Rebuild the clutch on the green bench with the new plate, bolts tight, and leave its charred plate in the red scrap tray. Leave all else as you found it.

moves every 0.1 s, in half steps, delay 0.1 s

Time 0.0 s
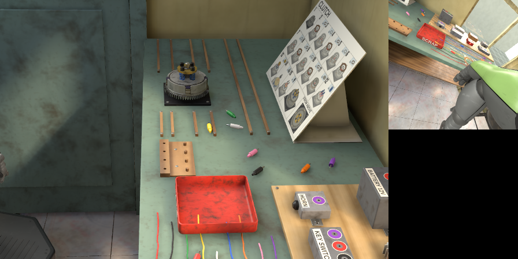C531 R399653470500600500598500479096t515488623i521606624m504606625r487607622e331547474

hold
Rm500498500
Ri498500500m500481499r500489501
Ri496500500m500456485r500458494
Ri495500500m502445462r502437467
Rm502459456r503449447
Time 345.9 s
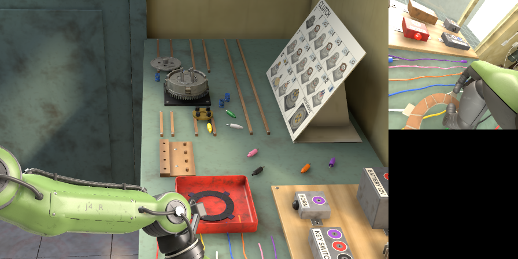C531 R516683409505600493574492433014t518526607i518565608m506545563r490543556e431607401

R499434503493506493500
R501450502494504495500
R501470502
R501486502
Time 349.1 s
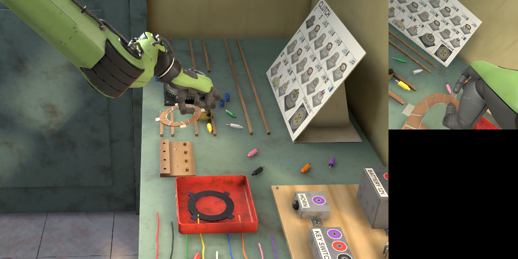C531 R508669556516599500598484513014t518526607i518565608m506545563r490543556e466603481

B520500499
B533500500
B544500500
B554500500
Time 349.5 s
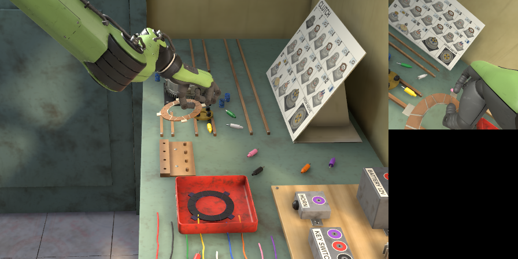C531 R508669564516599500598484513014t518526607i518565608m506545563r490543556e466603489

B561500500
B566500500
B568500500
B568500500
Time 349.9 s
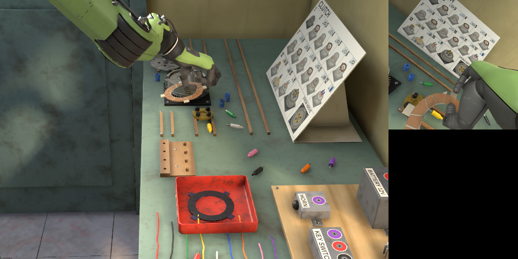C531 R509669594516599500598484513014t518526607i518565608m506545563r490543556e468603520

B565500500
B561500500
B554500500
B545500500
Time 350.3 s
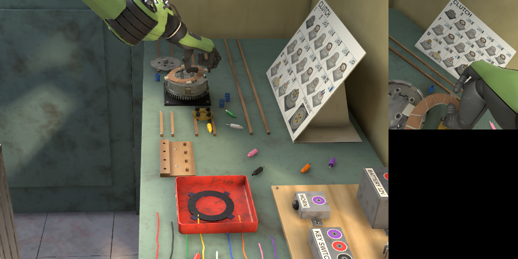C531 R510669618516599499598484513014t518526607i518565608m506545563r490543556e468603540

B534500500
B523500500
hold
hold
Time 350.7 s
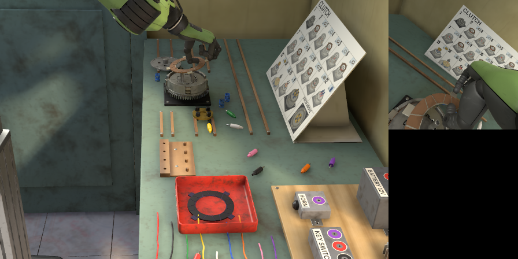C531 R511669631516599499598484513014t518526607i518565608m506545563r490543556e469603556

hold
hold
hold
hold
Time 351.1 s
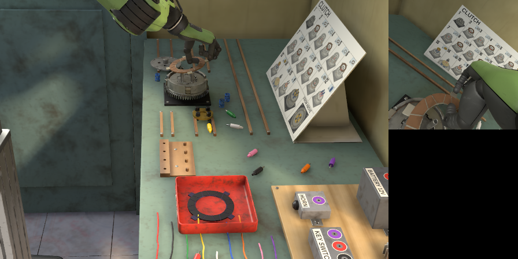C531 R511669629516599500598484513014t518526607i518565608m506545563r490543556e469603556

R500500507498506501500
R501500512499510503500t499507496i501492497r500501500
R500504517501514504500
R499506520499514506500
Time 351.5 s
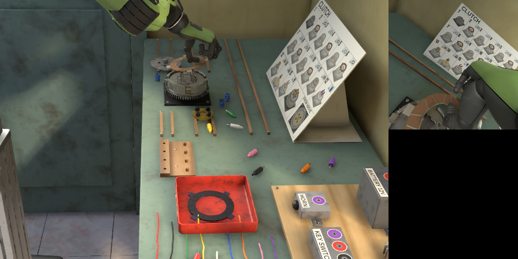C531 R511669632514599499599486507014t518526607i518565608m506545563r490543556e467605560

R500508517
R500510510498502504500
R499510503499498503500
R500508500500496500500
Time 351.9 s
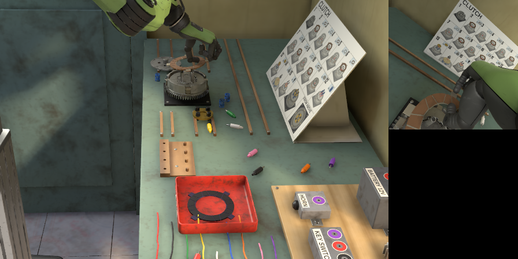C531 R511671635511599497599489504014t518527607i518565608m506545563r490543556e465607563

R500506500500496500500
hold
hold
hold
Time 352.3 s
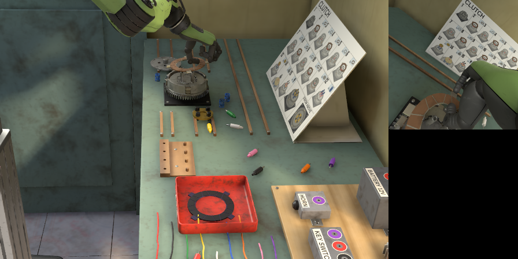C531 R511672635511599497599489506014t518527607i518565608m506545563r490543556e465607564

R498502497
R498506494
R499512496499502503500
R499518498
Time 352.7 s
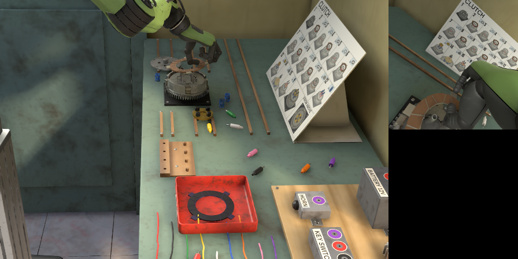C531 R511674634511599497599490506014t518527607i518565608m506545563r490543556e465607563

R498522501501502504500
R497526499501500504500
R497528499501500504500
R500526500501500504500
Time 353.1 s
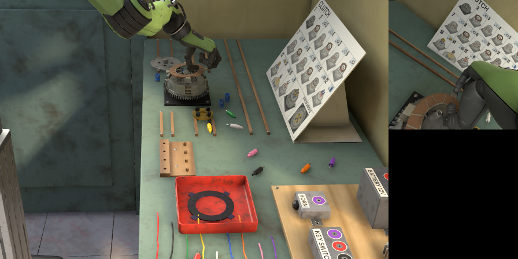C531 R510678634508600497600492505014t518527607i518565608m506545563r490543556e463609564

R500522500
R498520501502500503500
R500518500
R500514500501500502500
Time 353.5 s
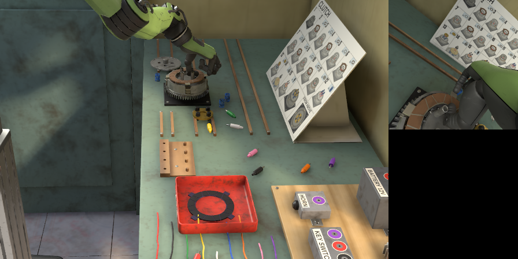C531 R510683634505600498600495505014t518527607i518565608m506545563r490543556e462610566

R500510500
R498508501
R498506501498500501500
R498506501
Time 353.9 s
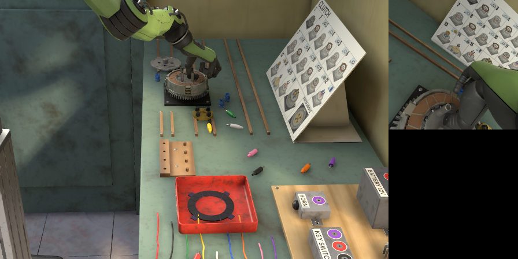C531 R510685634504600498600496505013t518527607i518565609m506545563r490543556e461611567

R500502500500500500500
hold
hold
Rt500504499i501492497
Rt500501499i500497499
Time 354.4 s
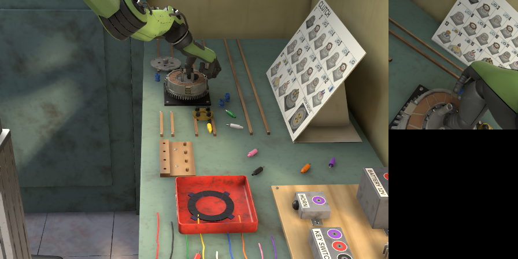C531 R510685634504600498600496505013t517527607i518566609m506545563r490543556e460611567

Rt500499500i500501500
Rt500498500i500502500
Rt500496500i500504500
Rt499495500i499505500
Rt499492501i499506499m500499505r500498504
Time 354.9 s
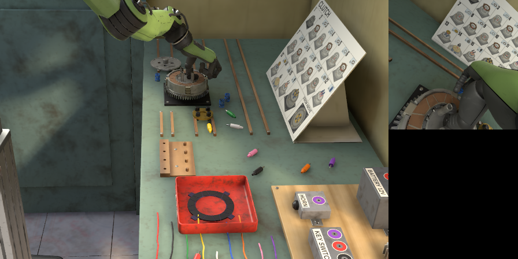C531 R510685634504600498600496505016t517526606i518568609m506545563r490543556e460611567

Ri499504499m500498507r500497506
Rt500495501i500502499m500498507r500498507
Rm500500506r500499506
Ri500499500m500500505
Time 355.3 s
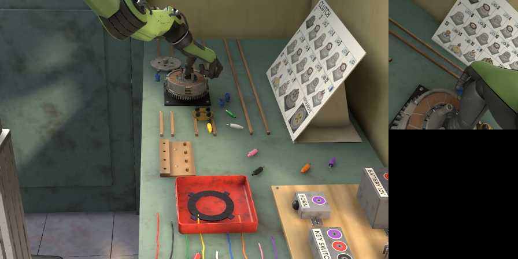C531 R510685634504600498600496505023t516520606i517573608m506543570r490541562e460611568

Rr500500503
hold
Rr500500501
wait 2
Rt501498501
R501498497
R501494497t502498501
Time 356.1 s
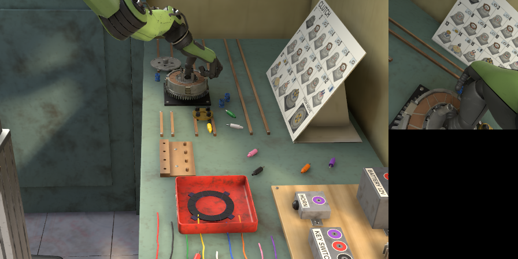C531 R510685634504600498600496505023t516520606i517572608m506543574r490540566e460611568

R501486497501500497500
R502478499499500496500t501499500
R502468499499500496500t500502500
R500462500498500494500t499503499
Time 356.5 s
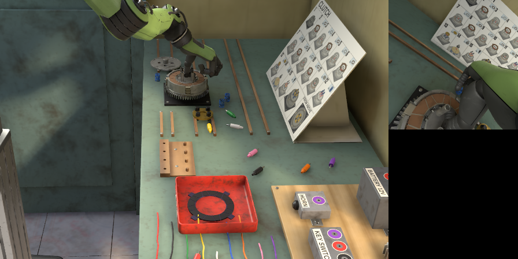C531 R510683634505600498600495505025t517518607i517572608m506543574r490540566e461611566

R500456500498500494500
R500456500500502493500
R500462500500502493500
R500470500
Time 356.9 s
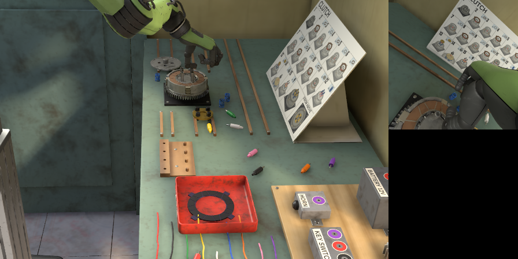C531 R510675634510599497599490505022t517521606i517572608m506543574r490540566e464608564

R498482501
hold
hold
R500500500500500500500
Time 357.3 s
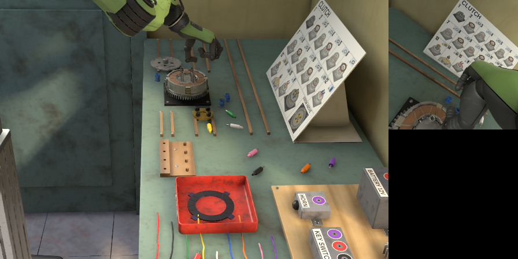C531 R510670634512599497599488504022t517521606i517572608m506543574r490540566e466607563

hold
Rt500499504i499504505
Rt502490513i498514514
Rt500479517i498525516
Rt500471512i500527509
Rt500477504
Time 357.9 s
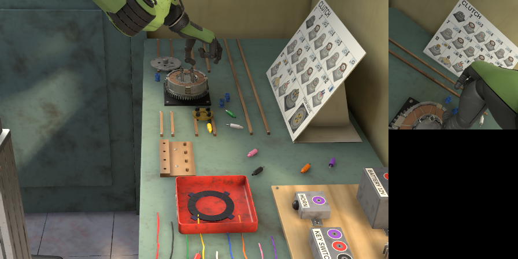C531 R510670634512599497599488504040t518511619i514588622m506543574r490540566e466607563

Rt498489500i501507499
Rt498496499
hold
Rt499504501i500496501
R497500507500498500500t500511501i500489502
R494500512501494502500t500512501i500489501
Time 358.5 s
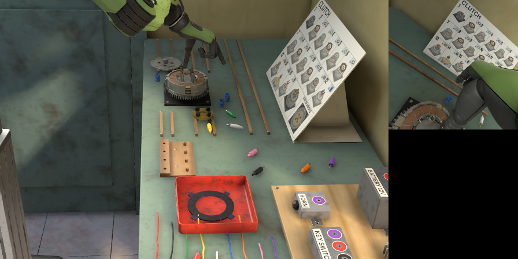C531 R510671634512599497599488504067t515491624i515603625m506543574r490540566e466607563

R490500517501492502500t500512500i500487500
R488500518499492503500t500510500i500489500
R485500525499490503500t500511500i500488500
R482502530502486503500t500512500i500487500
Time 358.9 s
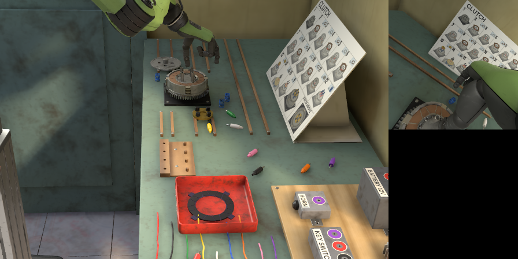C531 R509670637511599498599489509046t515505625i515588625m506543574r490540566e465607564

R478502535502484503500t500511500i500488500
R476502539502482503500t500510500i500488500
R472502544503480505500t500509500i500495500
R470502548503480505500t500509500i500495500
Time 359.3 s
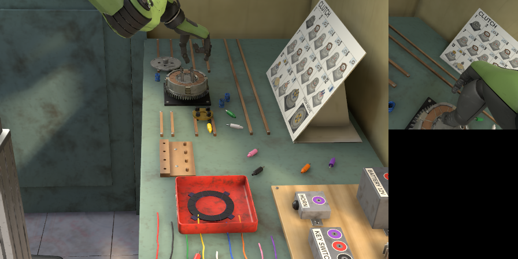C531 R504671645508600500597492521023t515519625i515571625m506543574r490540566e462610568

R468502549503480505500t500502499i500495499
R468504549502478503500t501514496i502481495m500500498r500500498
R470504548504478502500t500505499i500496499m500501500r500500499
R470506548504480502500t501515497i501490497m500500498r500500498
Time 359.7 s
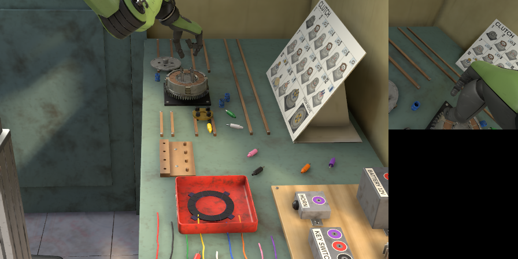C531 R497672655505600503593494536006t516530623i516559623m506543573r490541565e458613572

R471510547504482502500t500497501i499505502m500500501r500500501
R471514547504482502500t499494502i499507502
R472520544504482502500
R472524544502482503500m500500501
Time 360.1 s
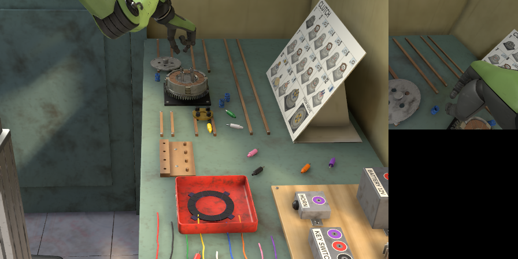C531 R491674665502600506588495548009t515530624i516564625m506544574r490540566e453615578

R472526544502482503500
R472526544502482503500
R476526539503484501500
R478524535503486501500
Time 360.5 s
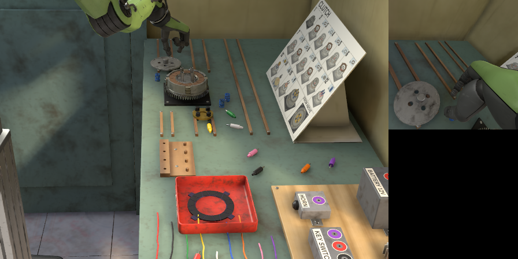C531 R486679673500600507582496557013t515527625i515566625m506544574r490540566e449617584

R480522531503488501500
R483518529503490501500
R484514523503492501500
R486512519500492500500
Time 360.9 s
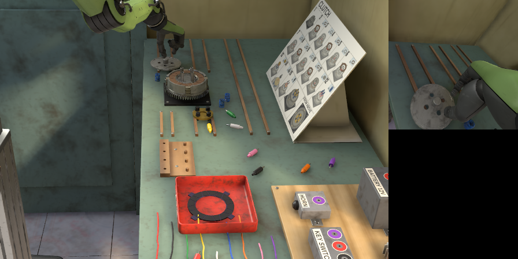C531 R482683680498600509576495565013t515527625i515566625m506544574r490540566e445617590

R490510514500494500500
R492508513500496500500
hold
hold
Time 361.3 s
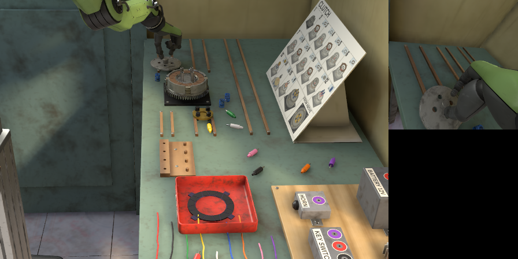C531 R479686683498600509573495568013t515527625i515566625m506544574r490540566e443616594

hold
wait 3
R499500498
hold
hold
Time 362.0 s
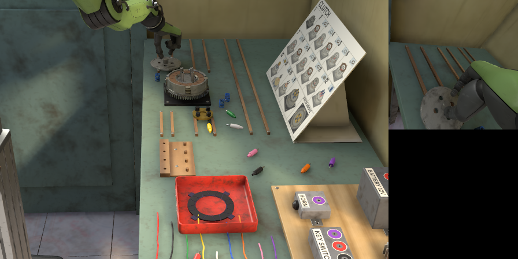C531 R479686683498600509573495568013t515527625i515566625m506544574r490540566e443617594

R500500500
hold
R501502502
R501504502
R499508503
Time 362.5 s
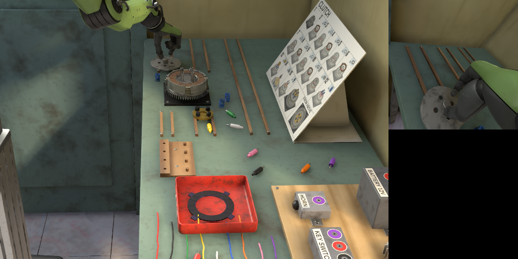C531 R480686683498600509573495568013t515527625i515566625m506544574r490540566e443616594

R498512501501500502500
R500516500
R500516500
R500516500500498500500
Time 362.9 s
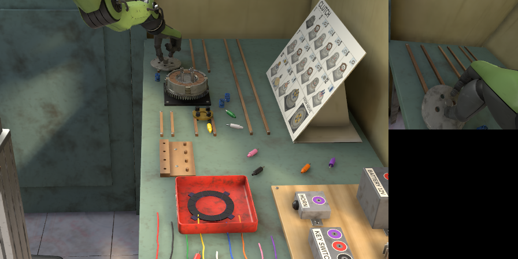C531 R480688683497599510573496568013t515527625i515566625m506544574r490540566e442616595

R500514500
R500508500
hold
hold
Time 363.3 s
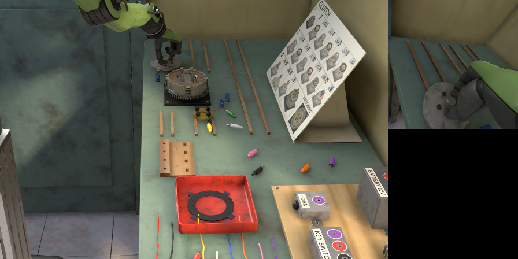C531 R480691684497599510572496569013t515527625i515566625m506544574r490540566e442616597

Rt500506500i500496500
hold
Ri500496500
Rt501502499i499500500
Rt501505498i501496499m500500499r500500499
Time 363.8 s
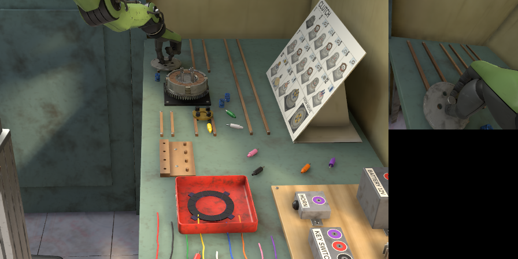C531 R480691683497599510572496569006t515532625i515563625m506544574r490540566e442616597

Rt501511497i501491497m500500497r500500497
Rt501514496i502487496
Rm500500497r500500497
Rm500500497r500500497
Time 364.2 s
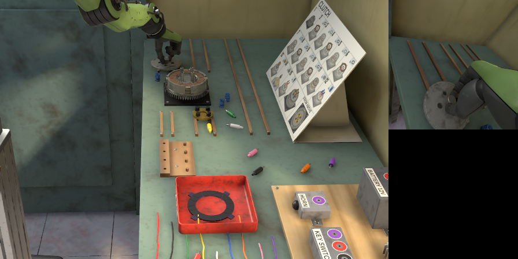C531 R480691683497599510572496569003t515534624i515562625m507544572r490541563e442616597

Ri502488496m500500497
R500496500m500500497r500500497
R500490500t501513496m500500497
R500482500500502500500m500500497r500501497
